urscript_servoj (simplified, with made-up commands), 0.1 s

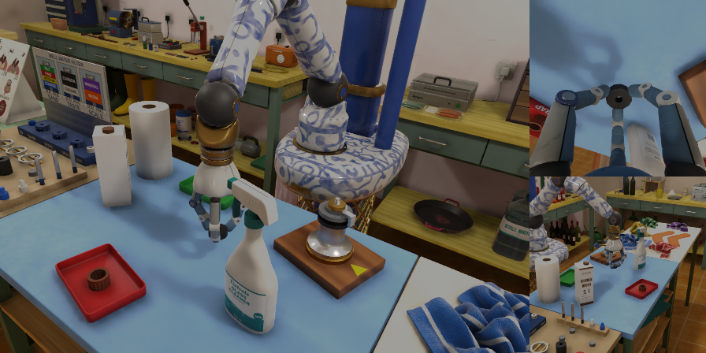R joints 13 37 22 96 -17 49 -80, 552 26 57, 1 1 -100, -10 99 1, 31, tips 0 -21 145, 20 13 145, -22 13 146. Torso joints 440. Base. Camera 1020 428 502, -75 -48 -47, -56 82 6
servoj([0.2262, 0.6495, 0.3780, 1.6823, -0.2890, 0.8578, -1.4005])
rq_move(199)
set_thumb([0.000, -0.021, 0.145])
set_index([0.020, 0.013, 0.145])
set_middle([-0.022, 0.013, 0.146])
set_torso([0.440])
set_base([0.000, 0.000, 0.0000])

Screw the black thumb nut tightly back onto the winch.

servoj([0.2526, 0.5537, 0.4811, 1.7049, -0.2924, 0.9497, -1.6042])
rq_move(225)
set_thumb([0.000, 0.009, 0.126])
set_index([-0.017, -0.010, 0.115])
set_middle([0.017, -0.009, 0.116])
set_base([0.000, 0.000, 0.0001])
